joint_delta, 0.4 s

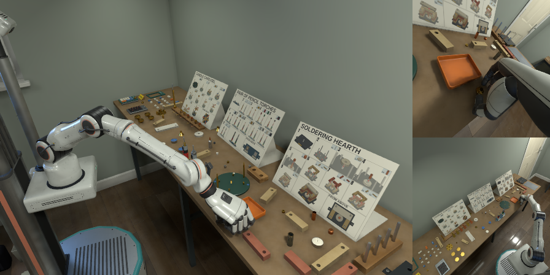R joints 43 56 59 2 32 -17, 704 -538 -3, 5 5 -100, 76 -65 1, 18, tips 24 39 155, 24 94 156, 9 62 105, -14 57 94, -30 56 85. Torso joints 457. Base. Camera 410 -1286 827, 24 85 -48, 95 -30 -7

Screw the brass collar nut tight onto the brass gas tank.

R499498497495507501499t500500500i500499500m500500500l500500499 B500500500
